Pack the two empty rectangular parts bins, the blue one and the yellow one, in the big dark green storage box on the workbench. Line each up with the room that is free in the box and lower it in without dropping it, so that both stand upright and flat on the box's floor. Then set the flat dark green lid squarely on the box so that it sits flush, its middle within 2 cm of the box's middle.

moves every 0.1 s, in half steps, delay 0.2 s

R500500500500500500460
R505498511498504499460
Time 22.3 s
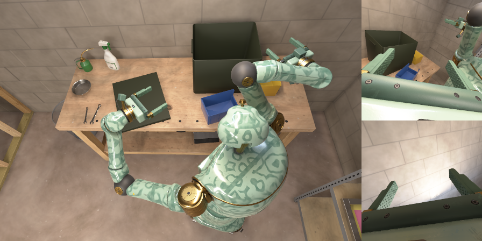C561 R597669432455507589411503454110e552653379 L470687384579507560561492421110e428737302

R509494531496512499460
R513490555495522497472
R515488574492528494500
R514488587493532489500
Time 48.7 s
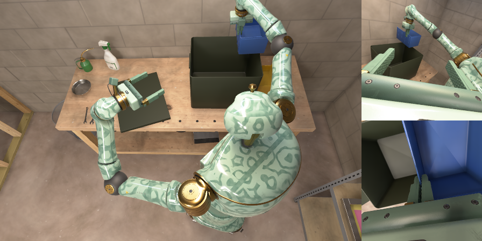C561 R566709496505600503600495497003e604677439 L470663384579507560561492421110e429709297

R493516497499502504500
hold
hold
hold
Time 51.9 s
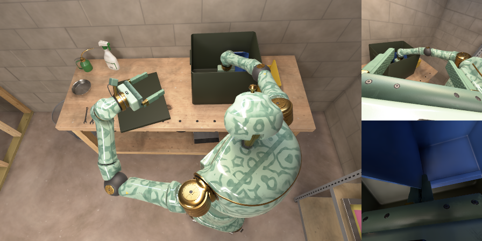C561 R560804495500600500600500496003e595720438 L470663384579507560561492421110e429709297

R500452492
R499440486
R498428484
R500414490
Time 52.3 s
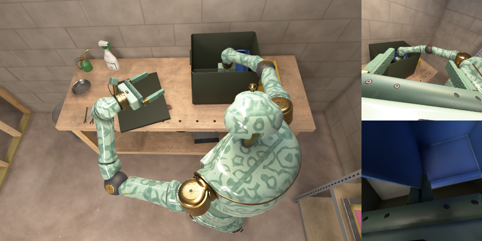C561 R560795493500600500600500496003e601714439 L470663384579507560561492421110e429709297

R501404496
R500398498
R498396499
R498396500
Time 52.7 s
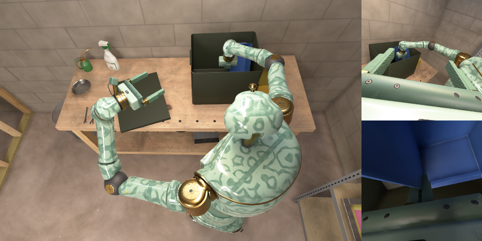C561 R560776492500600500600500496003e609706440 L470663384579507560561492421110e429709297

R500398500500500500500
R500398500e504456501
R500396500
R500394498
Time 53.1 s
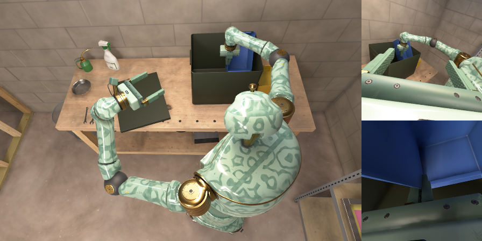C561 R560754492500600499600500496003e611697440 L470663384579507560561492421110e429709297

R500396498
R500398500
R498398500
R498406499
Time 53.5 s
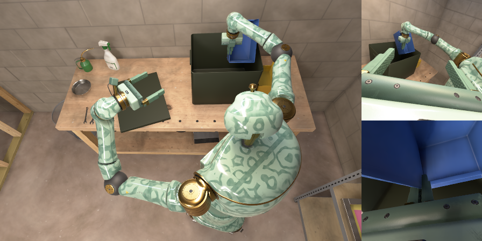C561 R560732492500600500600500496003e609689440 L470663384579507560561492421110e429709297

R500418498
R502436500
R500452500
R500472500
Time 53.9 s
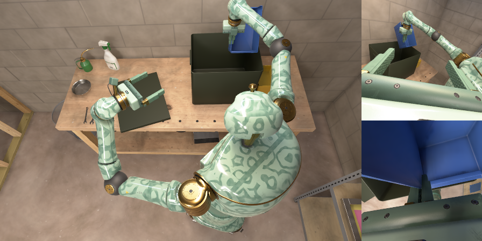C561 R560715492500600500600500496003e606681439 L470663384579507560561492421110e429709297

hold
hold
hold
hold
hold
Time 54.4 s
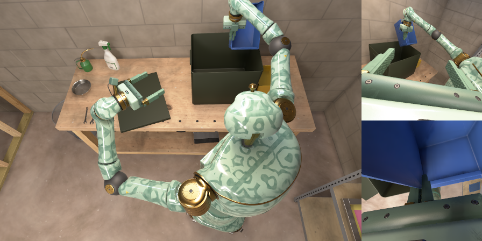C561 R560712492500600500600500496003e605679439 L470663384579507560561492421110e429709297

R501496498503500497500
hold
R501496498
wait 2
R513486505501504498500
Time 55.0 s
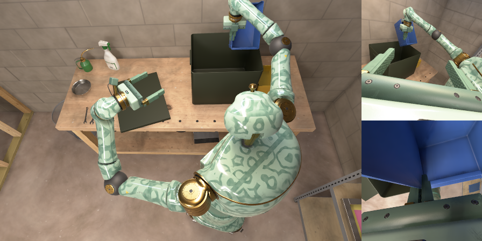C561 R560712492501600500600499496003e605679439 L470663384579507560561492421110e429709297

R529474510503510495500
R545466516503514493500
R556462520503518493500
R571460523503524493500
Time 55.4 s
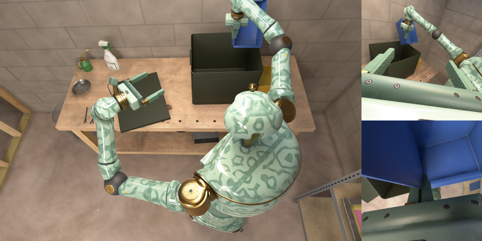C561 R565708494503600500599497490003e605677439 L470663384579507560561492421110e429709297

R583460522503528493500
R590468516503532495500
R595480511503532497500
R597496504500530500500
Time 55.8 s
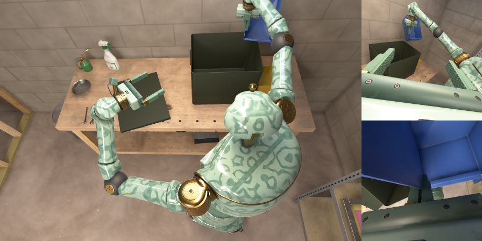C561 R582700499506600500595495469003e606672437 L470663384579507560561492421110e429709297

R598508496499530502500
R592520489499528506500
R587528484500526508500
R583536479498526509500
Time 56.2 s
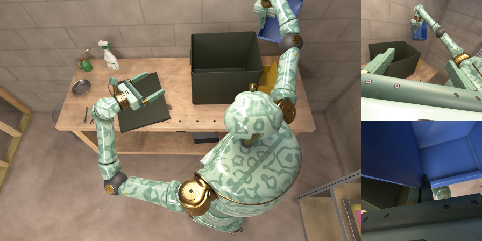C561 R603702499501600498585498448003e618674435 L470663384579507560561492421110e429709297

R579542476498524509500
R573548471496522511500
R570552467495522513500
R564556467495522513500
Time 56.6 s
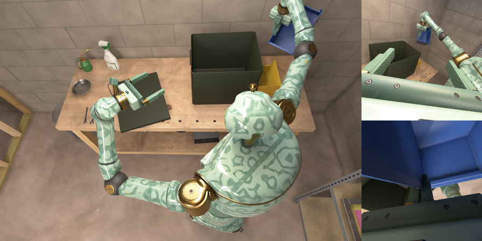C561 R621712494491600497574504433003e634683429 L470663384579507560561492421110e429709297

R559560464495520513500
R555564461493520514500
R548566460491520516500
R544570459491520516500
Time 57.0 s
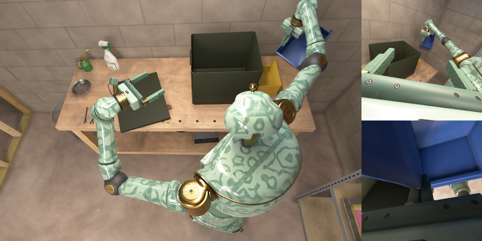C561 R634725487477597495561510421003e647694421 L470663384579507560561492421110e429709297

R538572458491518516500
R529574456491520516500e530544462
R523576456490520517500e524548462
R512578456490520519500
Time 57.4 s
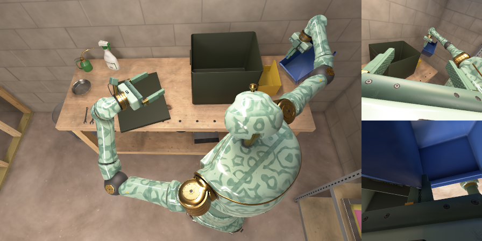C561 R643742478462592493546512412003e655704411 L470663384579507560561492421110e429708297

R506582455488520519500
R494580458488520517500
R487580460488520517500e507546470
R477580462486520518500e500552473
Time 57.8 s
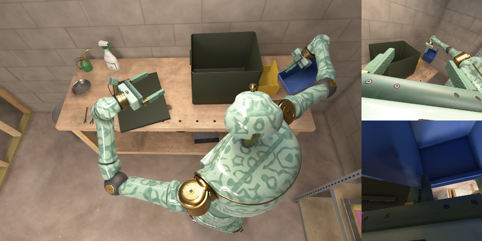C561 R644761469446584493530511405003e659714402 L470663384579507560561492421110e429709297

R468580466486522518500
R458578471488522517500
R453576476488520517500e481564478
R453576482487520515500e470570486
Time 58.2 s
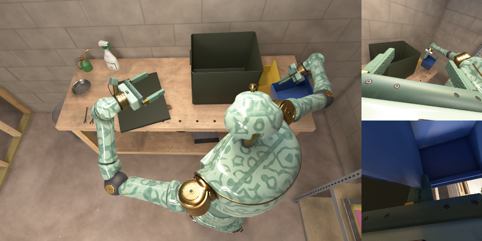C561 R637779462432573495513506401003e658726394 L470663384579507560561492421110e429709297

R454578488487520515500e468560493
R472574492490514510500e469544507
R489564496495508503500e467536518
R500546498e472528519
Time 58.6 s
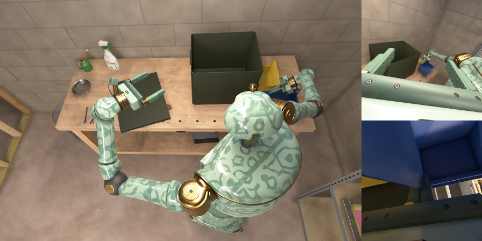C561 R628796459423564500499498400003e651740393 L470663384579507560561492421110e429709297

R500528498e481518517
R500516498e491510512
R501510498e494504512
Re499500506
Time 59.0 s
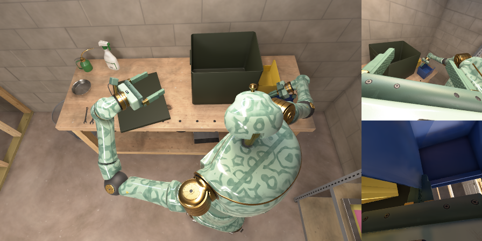C561 R627803459423563501497498400003e645744395 L470663384579507560561492421110e429709297

hold
R501510498
hold
hold
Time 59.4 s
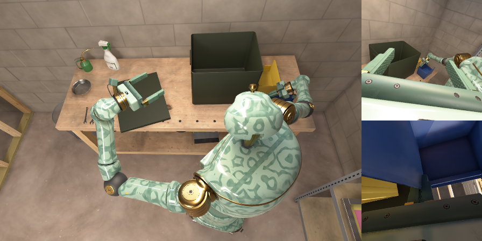C561 R627803459423563501497498400003e645744396 L470663383579507560561492421110e429709297

R501504496496500499540
R501500496495500497540
R503498497496500493540
R508494498499500486512
R512494497499500478500
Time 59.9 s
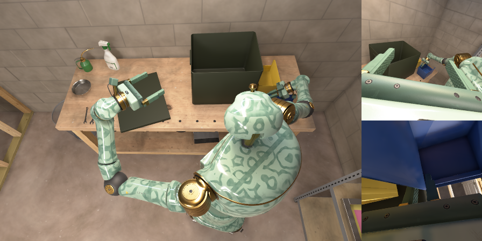C561 R628804459424565500497497400043e646743395 L470663384579507560561492421110e429709297

R514496499500498471500
R516498500501498469500
R516500500501500467500
R516500498500500465500
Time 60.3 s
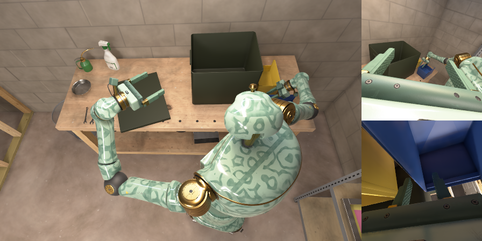C561 R630803459437577499498497400043e651740390 L470663384579507560561492421110e429708297

R518500498500498465500e517486492
R518500500499498467500e514486497
R516500500499500467500e513482501
R518500500500500465500e511480502
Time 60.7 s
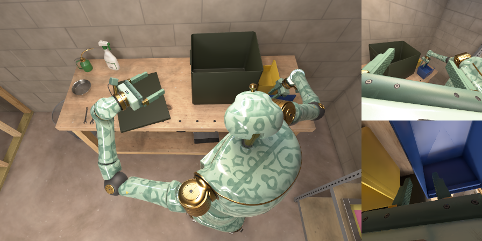C561 R634803459459591499497498400043e655737388 L470663384579507560561492421110e429709297

R518500498500498465500
R516498498501498467500
R516498498499500469500
R515498501498500476500
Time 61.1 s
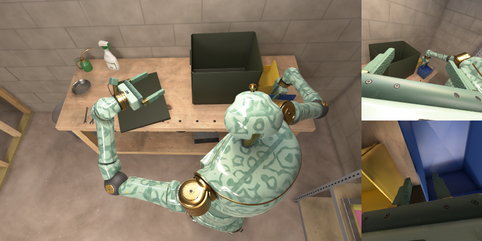C561 R637803459484599499497499400043e657732389 L470663384579507560561492421110e429709297

R510498500500498484500
R506498499500498492500
hold
hold
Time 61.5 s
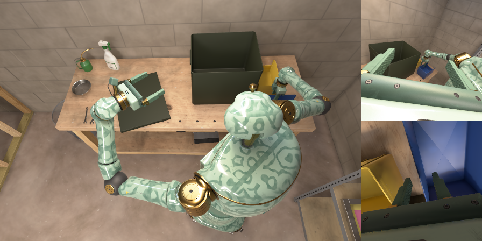C561 R640803459500600499498499400043e658729391 L470663384579507560561492421110e429709297

hold
R497512497502500500500
R496522493502498500460e495518489
R499516494502498500460
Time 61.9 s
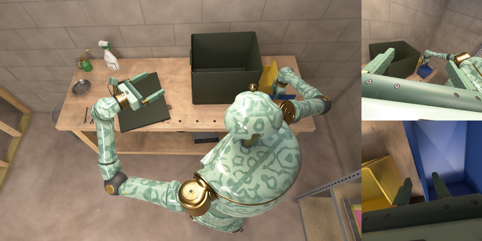C561 R640804458500600499498499400043e658730391 L470663384579507560561492421110e429709297

R500504498502498500473
hold
R500498500
R502482500
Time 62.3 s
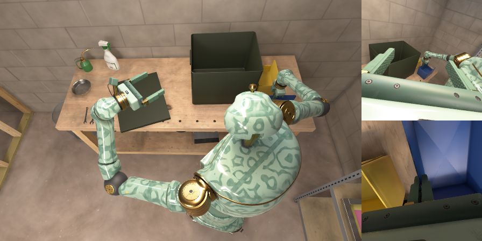C561 R639806457500600499499499400003e657732390 L470663384579507560561492421110e429709297

R502460501
R502436501499494502500e513472503
R504418507495488503500e512466509
R513406520493478504500e508460525
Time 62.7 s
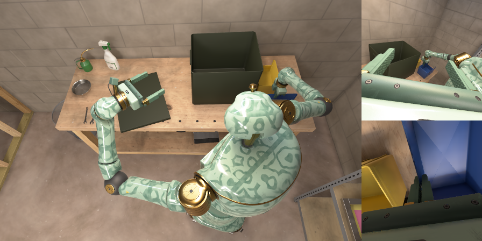C561 R640798458500600500501500400003e659728389 L470663384579507560561492421110e429709297

R520404534491470504500e501458539
R525404546493466504500e495454550
R524402552495466503500e490452554
R522404552495468503500e484452555
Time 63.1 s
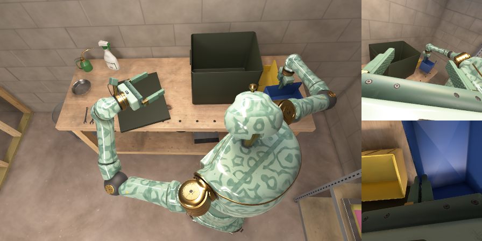C561 R643778464497600494522495403003e660719396 L470663384579507560561492421110e429709297

R518402553497468503500e479452558
R512404553499468502500e474452557
R504402552499468502500
R496402552498466500500
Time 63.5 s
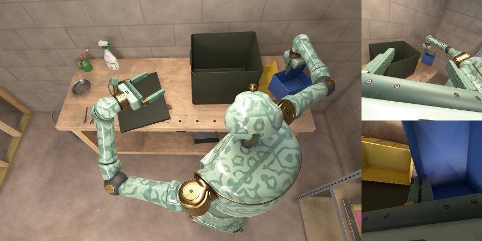C561 R647757476496600491546494411003e656709408 L470663384579507560561492421110e429709297

R487402550500466498500
R476404547501466498500
R465404543502464500500
R451410538501466498500
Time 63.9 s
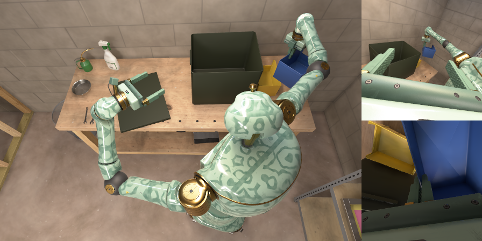C561 R644736487498600490568494427003e646695421 L470663384579507560561492421110e429709297

R438416535503466497500
R427424529503466497500
R419432523503468497500e448452524
R411442516503470497500e452456521
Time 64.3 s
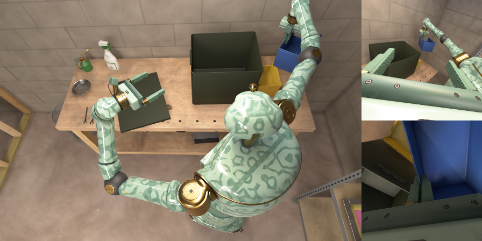C561 R631718495501600493585495448003e634684429 L470663384579507560561492421110e429709297

R404450512503472497500e453464517
R399460509503474497500e452470515
R397468505502476500500
R394476502502476500500
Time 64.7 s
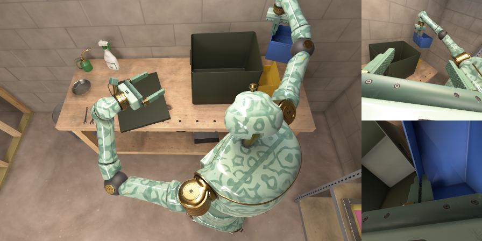C561 R610708498504600496594495467003e624676433 L470663384579507560561492421110e429709297

R393484500504478499500
R393492498502480500500
R392500496502482501500
R395510498502484501500
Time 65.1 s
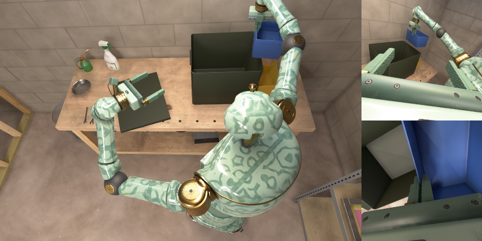C561 R586705498504600498599496484003e613672436 L470663384579507560561492421110e429709297

R405520497502484501500
R429528496501486504500
R458528497501490504500
R483516498
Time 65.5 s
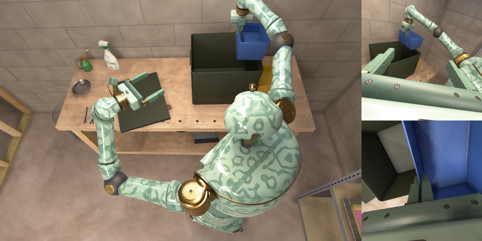C561 R566710497501600500600499496003e604674438 L469663384579507560561492421110e429709297

hold
R501498498
hold
R500500498
R496512499501498498500
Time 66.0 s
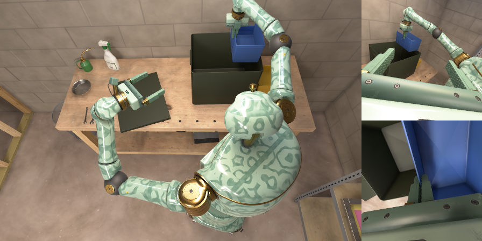C561 R563713497499600500600501498003e603675438 L470663384579507560561492421110e429709297

R492528500
R492554500
R494576499499500496500
R498592500
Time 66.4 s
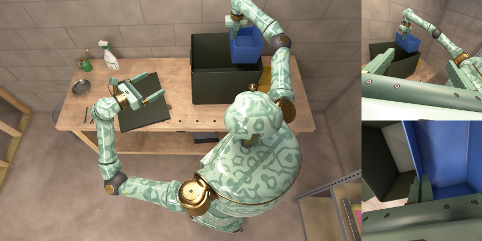C561 R562718497500600501600500499003e604678439 L470663384579507560561492421110e429709297

R500600500
R501602498
R503604497501500498500
R503604497e502536501
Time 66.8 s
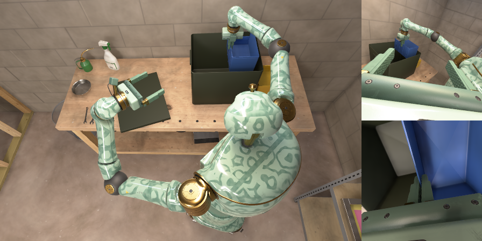C561 R561739498500600500600500499003e606688440 L470663384579507560561492421110e429709297

R501602498e492534502
R502602500e482540504
R504602499e480542503
R502604500
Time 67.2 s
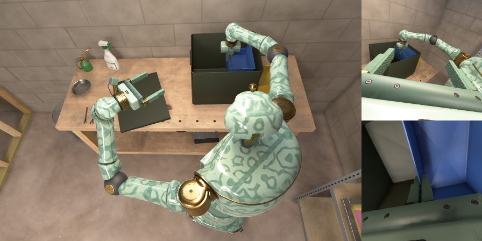C561 R561763497500600501600500499003e605696441 L470663384579507560561492421110e429709297

R502602500
R502602500501500496500
R502598500
R501580498
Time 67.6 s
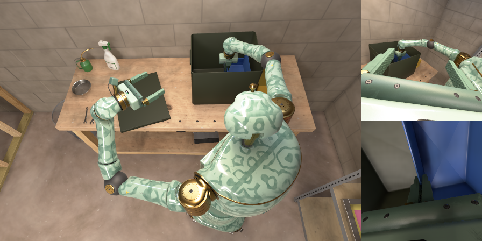C561 R561786497500600500600500499003e599708441 L470663384579507560561492421110e429709297

R501558498
R502536500
R502520500
hold
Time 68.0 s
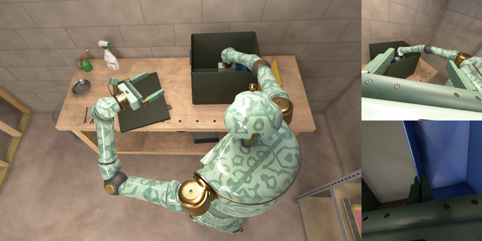C561 R561803497501600500600499499003e591718439 L470663384579507560561492421110e429709297

hold
hold
hold
hold
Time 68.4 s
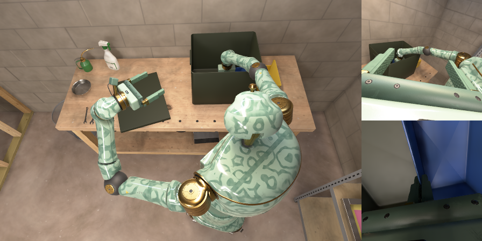C561 R561805497501600500600499499003e590719439 L470663384579507560561492421110e429709297

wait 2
R502498500
R502502500
R500506500
R500506500
R500506500
R500506500
